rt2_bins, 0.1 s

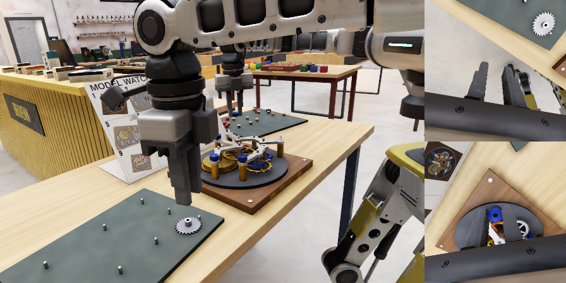R 439 -255 131, 0 0 -100, -99 -12 0, 20. L 548 265 167, 0 0 -100, -40 -92 0, 22. Base. Camera 506 600 363, 1 -93 -36, -100 1 -7

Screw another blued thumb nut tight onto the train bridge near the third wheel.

0 131 134 128 128 128 143 254 128 128 128 128 128 128 204 128 128 128
